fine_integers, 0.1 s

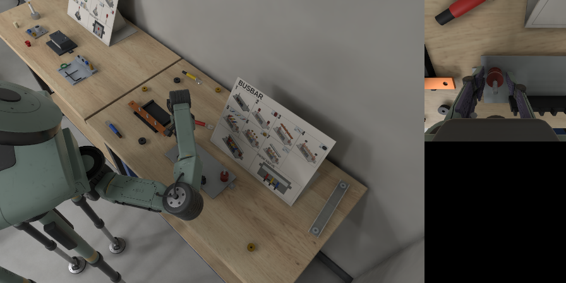R 588 80 37, 0 0 -100, 33 -94 0, 44. Base. Camera 368 -636 1086, 25 52 -82, 90 -43 0
58830,8022,3651,30941,5325,-17,4360,0,0,0

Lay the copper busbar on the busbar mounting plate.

58831,8022,3951,30934,5328,-24,4356,-13,-5,0
